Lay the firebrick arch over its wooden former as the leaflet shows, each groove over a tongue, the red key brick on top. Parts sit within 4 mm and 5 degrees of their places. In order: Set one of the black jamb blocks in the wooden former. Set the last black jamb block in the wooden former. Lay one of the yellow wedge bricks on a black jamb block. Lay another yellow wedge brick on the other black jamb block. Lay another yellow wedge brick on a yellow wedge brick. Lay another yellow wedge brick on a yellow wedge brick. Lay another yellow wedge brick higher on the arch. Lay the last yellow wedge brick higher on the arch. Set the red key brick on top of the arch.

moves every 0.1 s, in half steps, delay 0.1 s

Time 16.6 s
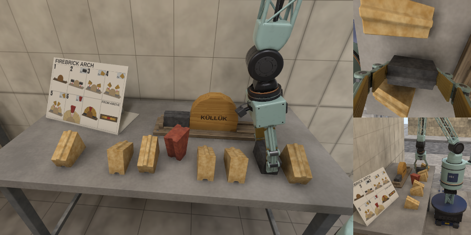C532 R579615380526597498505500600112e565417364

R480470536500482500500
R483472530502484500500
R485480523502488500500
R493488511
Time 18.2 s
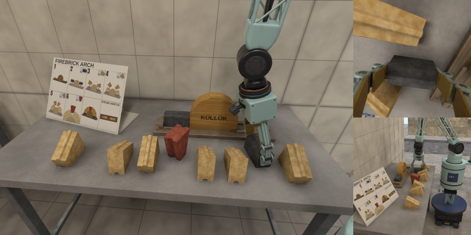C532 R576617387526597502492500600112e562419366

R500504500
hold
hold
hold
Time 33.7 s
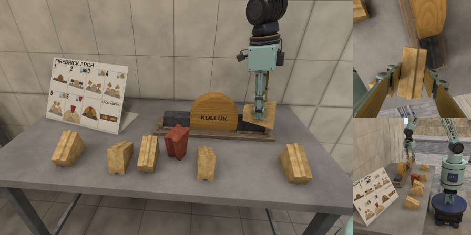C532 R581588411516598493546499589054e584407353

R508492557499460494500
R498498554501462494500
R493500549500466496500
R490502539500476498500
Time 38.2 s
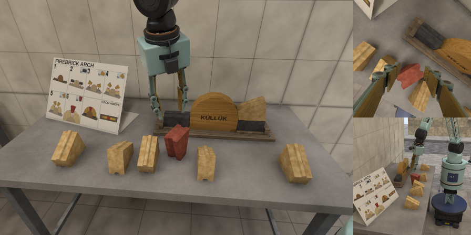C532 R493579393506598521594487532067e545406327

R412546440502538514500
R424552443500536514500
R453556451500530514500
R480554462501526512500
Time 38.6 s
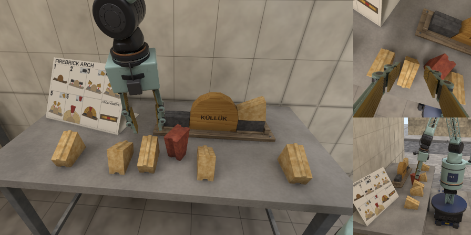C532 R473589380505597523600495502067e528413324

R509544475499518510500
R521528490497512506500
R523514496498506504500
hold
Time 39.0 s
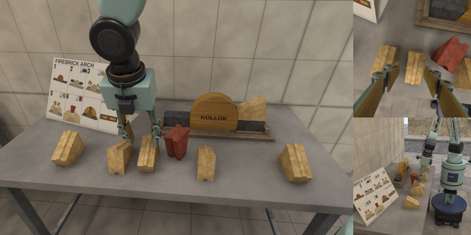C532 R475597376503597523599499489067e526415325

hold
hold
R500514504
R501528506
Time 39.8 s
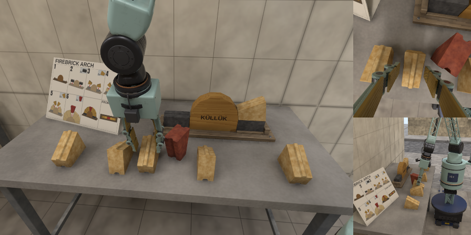C532 R475605378503597522599500489067e521419329

R501532506
R501522506500500502473
R504512502
R504506502
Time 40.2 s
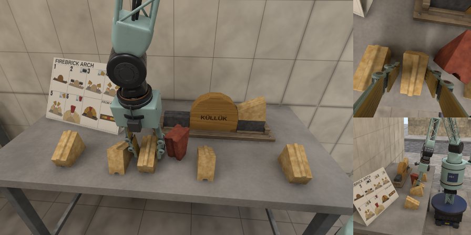C532 R475613379503597522599500489067e516424333

hold
hold
hold
hold
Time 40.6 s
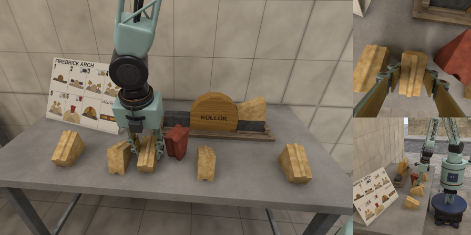C532 R476614380503597522599500489054e516425334

R489488513500490498500
R477476528500478496500
R477464542499468494500
R487454549498464496500
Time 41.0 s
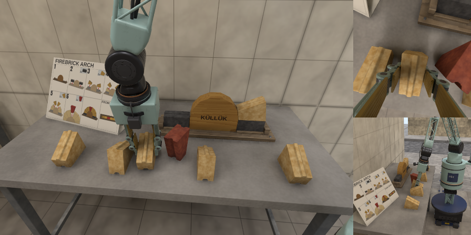C532 R473611384503598522600496502054e517424335

R494452554498462500500
R500454558496460500500
R502458559496460500500
R506458555496460500500
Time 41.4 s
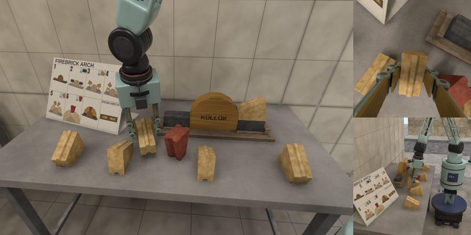C532 R472602396499598517595496530054e525421340

R514458554500460502500
R524460553500460502500
R531460550500460502500
R533462548498458502500
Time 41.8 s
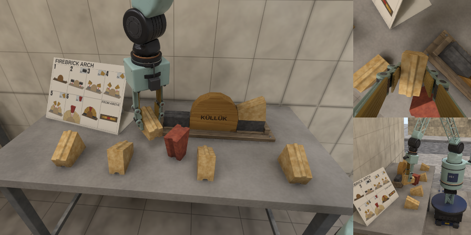C532 R477595406493599514583498556054e535418344

R537464548500458502500
R541466549500460502500
R543468547500460502500
R543474547502460502500
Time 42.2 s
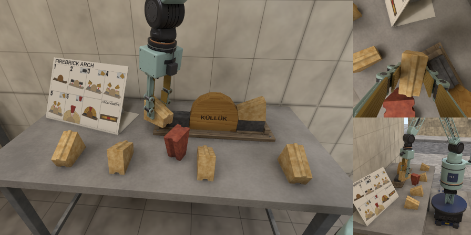C532 R485589416487599510562500578054e545416349

R543480549502460502500
R543486547502460502500
R541492547502460504500
R537498544502460504500
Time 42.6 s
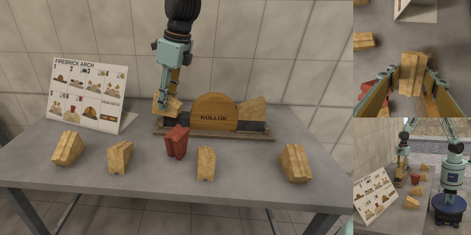C532 R493587426482598505537502593054e552416355

R534502542504462504500
R530502538506466503500
R523504527504476502500
R516502518504484502500
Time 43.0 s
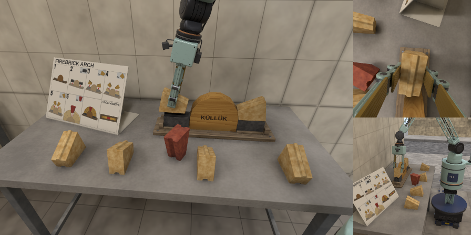C532 R499588433478598502513501599054e557418362

R507500509502492500500
hold
hold
hold
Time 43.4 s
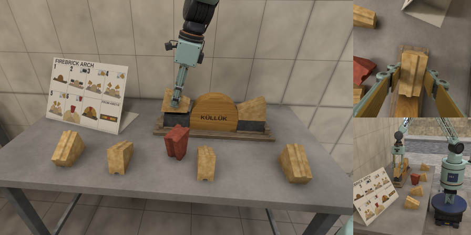C532 R500589434478598502510500600054e557419363

R506502501
R510510501
R510516501500500502500
R508516499
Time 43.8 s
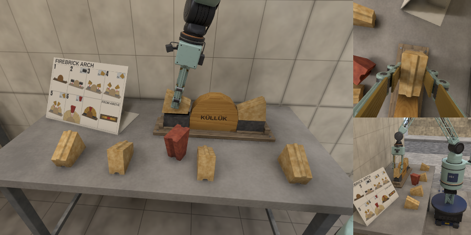C532 R502591435478597502510500600054e557420364

R508514497
R506510497
R504504498
R502506500500500500530
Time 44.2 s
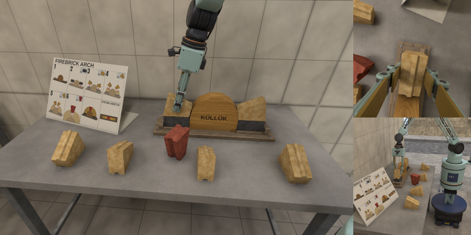C532 R503594434478597503510500600054e557421366

hold
hold
hold
hold
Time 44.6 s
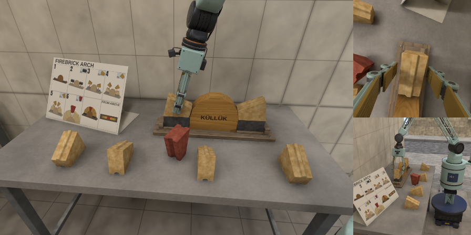C532 R503595434477597503510500600084e557421366

hold
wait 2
R486478500496510498500
R472452501492520497500
R455428505490528497500
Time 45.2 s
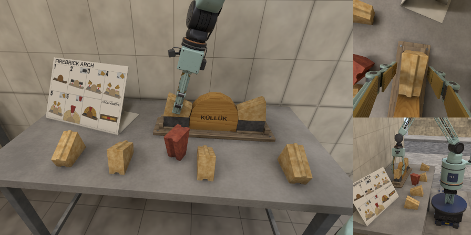C532 R501592435478598502514501599084e556420364

R444422512488534497500
R432422517486538496500
R422430518487538494491
R411450504487538494500
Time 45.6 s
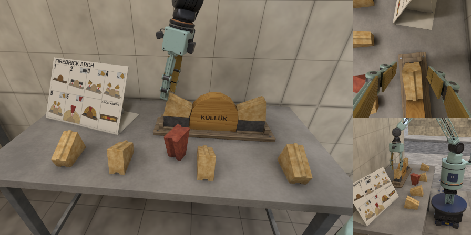C532 R489576437481598499538508592084e552419360

R401470485487538494488
R397492467489538495500
R394506454489538495500
R393518444489538495500
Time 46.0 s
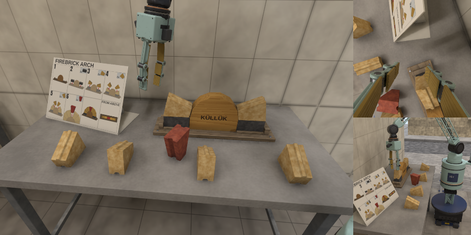C532 R470571433486599495562513577072e540424359

R396524440487538494500
R400530439489538495500
R402532439489538495500
R402532439489538495500
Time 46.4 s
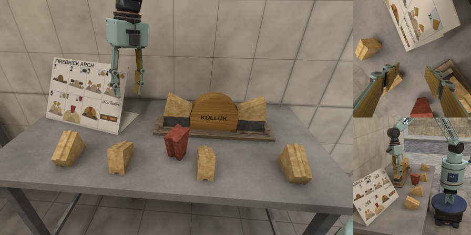C532 R449576421490599490582514556072e525431357

R402534441489538493500
R400536441489538493500
R402538439489538493500
R402538441491538493500
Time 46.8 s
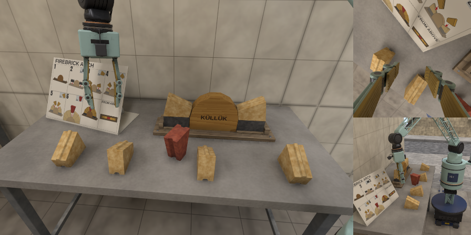C532 R431581411493599486593511534072e514438356

R402536443491538493500
R409532448491538491500
R420532455491538491500
R441524465493530493500
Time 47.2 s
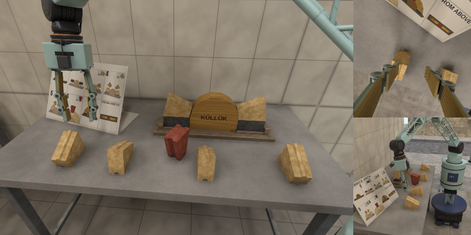C532 R411589399497598481600504507072e499451354

R460516478494522495500
R481506490496512500500
hold
hold
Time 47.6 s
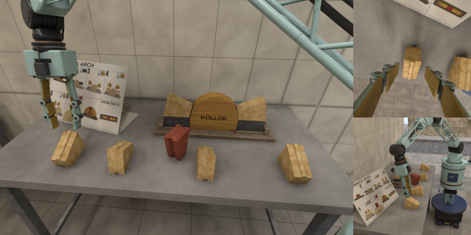C532 R402592394499598478599498490072e491459353

hold
R499522494
R499548490
R498574484
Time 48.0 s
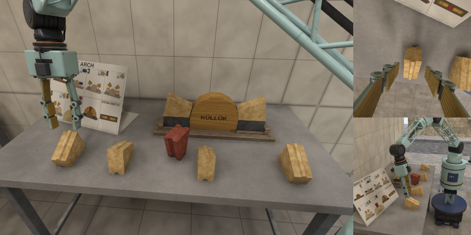C532 R402595393498597478599500489072e491460354

R500578482
R498572482
R500560486502500502469
R499534492
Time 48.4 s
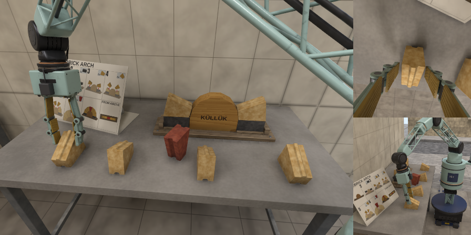C532 R402609390498597477599499490072e487465354

R500514496
R500504500500500500500
hold
hold
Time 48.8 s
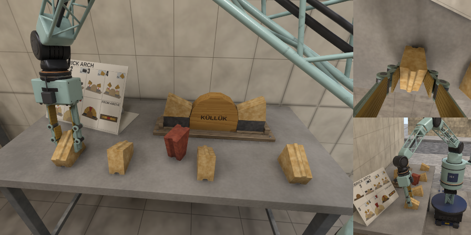C532 R402613389498597478599500490054e486466354

hold
hold
R521484508504490504500
R544466519505478509500
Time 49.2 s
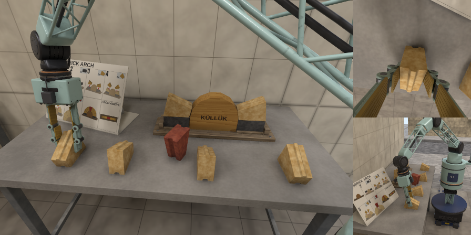C532 R402613389498597478600500490054e486466354

R569442530507470513500
R580420537509466513500
R590416540509462511500
R592418540509462509500
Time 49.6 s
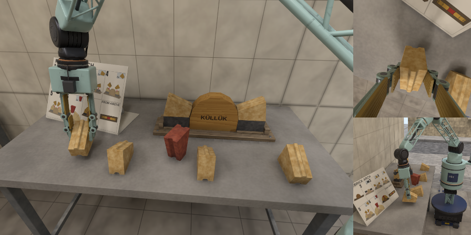C532 R418600396491598484598512516054e502447353

R594426539510462505500
R595428537510462505500
R597432533510460505500
R599436533508460505500
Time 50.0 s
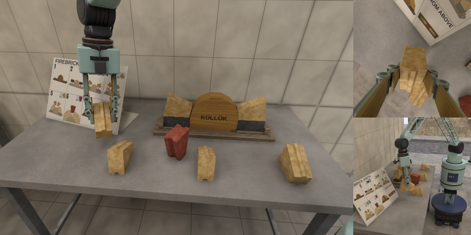C532 R438587404488599489589516543054e519432351

R601436531508460505500
R601436533508462505500
R603438531510462503500
R603442531510462503500
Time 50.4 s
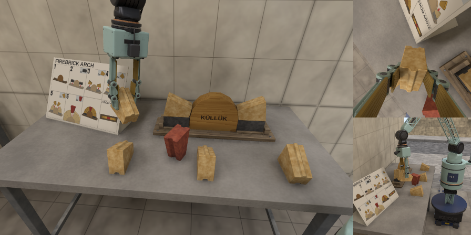C532 R459576410485599492572517567054e536420349

R603444531510460503500
R605446536508460503500
R607450538510460501500
R608458542510462501500
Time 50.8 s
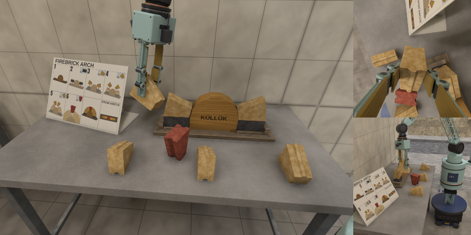C532 R477567415483598494553514584054e548413346

R608474546512462503500
R607492554514462504500
R596518559514464504500
R582532557514466502500
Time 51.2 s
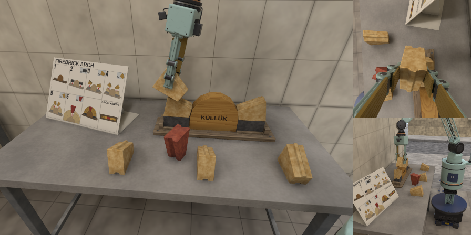C532 R502565426479598499524506597054e564408347

R557534547512474499500
R537524530510482499500
R519510514
R505500507502496498500
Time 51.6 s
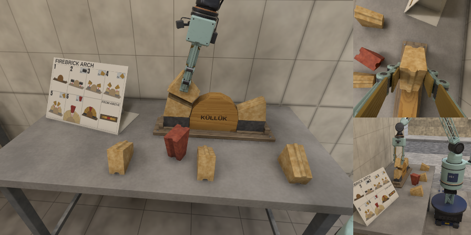C532 R511571433477597502510500600054e568410352

hold
hold
hold
hold
